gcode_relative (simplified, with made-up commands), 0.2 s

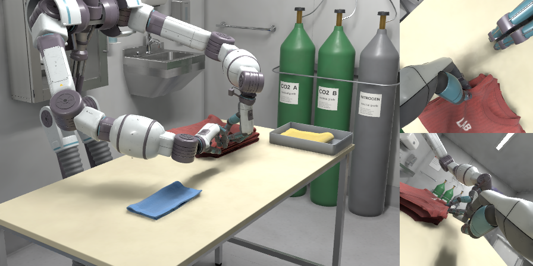R 750 -42 90, 0 74 -68, 0 68 74, 7, tips 21 44 153, 30 72 155, 6 72 155. L 683 114 80, -77 1 -64, -64 0 77, 0, tips 22 -45 154, 30 -64 155, 6 -61 154. Base. Camera 1875 -1728 764, -56 78 -29, 81 58 0

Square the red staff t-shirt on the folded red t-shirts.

T1 G91 G1 X0.0 Y0.0 Z0.0 A0.0 B0.0 C0.0 S7.1
T2 G91 G1 X-5.1 Y0.3 Z4.8
T2 M100 (thumb) -1.9 14.8 4.0
T2 M100 (index) 1.0 -17.1 5.0
T2 M100 (middle) -0.6 -12.2 1.7
